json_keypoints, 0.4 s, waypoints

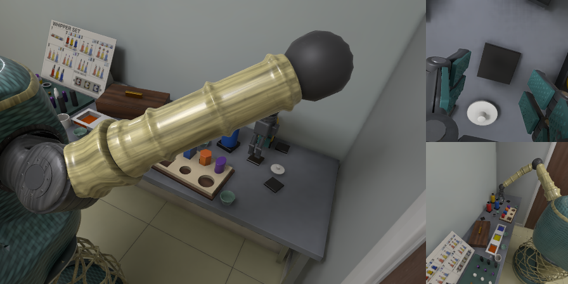R 719 -449 70, 1 0 -100, 100 -8 1, 72. Base. Camera -137 -627 765, 71 32 -63, 48 -87 10
{"arm": {"points": [717.7, -449.0, 189.8, 673.5, -445.5, 69.3, 764.8, -452.6, 70.4]}, "base": [0.0, 0.0, 0.000]}

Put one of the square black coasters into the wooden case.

{"arm": {"points": [718.2, -446.7, 139.7, 675.0, -443.8, 18.7, 766.4, -450.1, 20.7]}, "base": [0.2, 0.0, 0.000]}
